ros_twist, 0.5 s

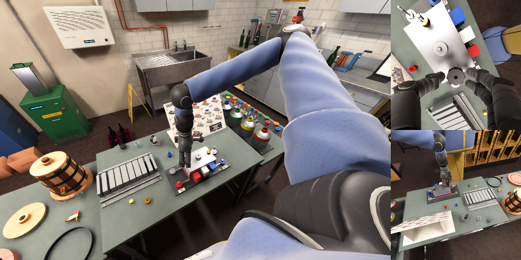R 549 -232 161, 0 1 -100, -84 55 0, 46, tips 0 -36 177, 15 33 178, -15 33 178. Base. Camera 129 -48 775, 64 -36 -67, -49 -87 0

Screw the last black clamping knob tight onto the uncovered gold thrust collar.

twist: {linear: {x: 0.104, y: 0.095, z: 0.049}, angular: {x: 0.00, y: 0.00, z: 0.00}}
gripper: {position: 0.051}
thumb: {thumb_x: 0.000, thumb_y: 0.000, thumb_z: 0.000}
index: {index_x: 0.000, index_y: 0.003, index_z: 0.000}
middle: {middle_x: 0.000, middle_y: 0.005, middle_z: 0.000}
cmd_vel: {linear: {x: 0.000, y: 0.000}, angular: {z: 0.000}}
